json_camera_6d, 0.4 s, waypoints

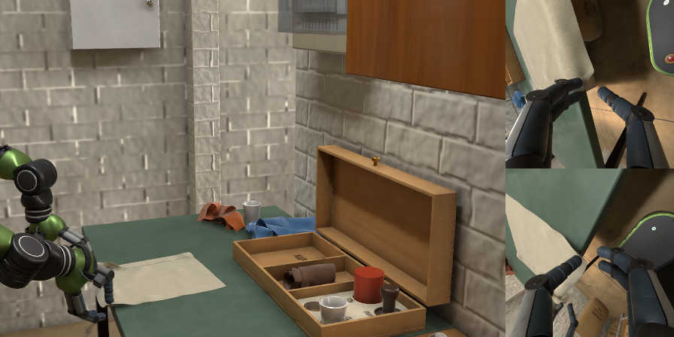R -305 277 1340, 31 73 61, -48 67 -56, 22, tips 0 -20 145, 12 19 147, -12 19 146. L -407 231 1560, 64 76 13, -76 61 20, 22, tips 0 20 146, 12 -19 147, -12 -19 147. Base. Camera 586, 0 -97 -23
{"right": {"position": [-0.305, 0.277, 1.340], "rotation": [0.819, 0.125, -0.560, -0.485, 0.673, -0.559], "gripper": 0.022, "thumb": [0.000, -0.020, 0.145], "index": [0.012, 0.019, 0.147], "middle": [-0.012, 0.019, 0.146]}, "left": {"position": [-0.407, 0.231, 1.560], "rotation": [-0.068, 0.228, -0.971, -0.765, 0.613, 0.197], "gripper": 0.022, "thumb": [0.000, 0.020, 0.146], "index": [0.012, -0.019, 0.147], "middle": [-0.012, -0.019, 0.147]}, "base": [0.000, 0.000, 0.000]}

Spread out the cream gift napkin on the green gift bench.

{"right": {"position": [-0.304, 0.245, 1.333], "rotation": [0.853, 0.118, -0.509, -0.453, 0.652, -0.608], "gripper": 0.012, "thumb": [0.000, -0.014, 0.144], "index": [0.012, 0.014, 0.146], "middle": [-0.012, 0.015, 0.146]}, "left": {"position": [-0.412, 0.197, 1.558], "rotation": [0.100, 0.202, -0.974, -0.789, 0.613, 0.046], "gripper": 0.011, "thumb": [0.000, 0.011, 0.144], "index": [0.012, -0.012, 0.146], "middle": [-0.012, -0.012, 0.146]}, "base": [0.000, 0.000, 0.000]}
